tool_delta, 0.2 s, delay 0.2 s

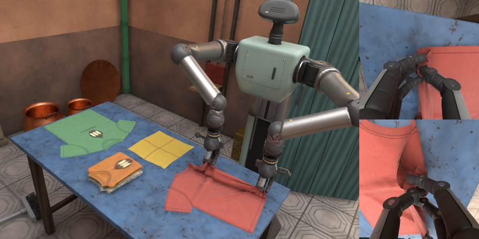R 196 835 1109, 0 100 0, 53 0 85, 0, tips 0 4 140, 23 -12 140, 0 18 150, -23 -12 140. L 425 868 977, 0 100 0, -57 0 -82, 0, tips 0 9 145, 23 3 144, 0 -9 149, -23 3 145. Base. Camera 1716, 3 48 87, 100 -6 0

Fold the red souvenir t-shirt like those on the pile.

R500543499500500514500t500515490i500500500m500475490r500499499 L500480500t500489495i500499500m500512495r500501500 B500500500
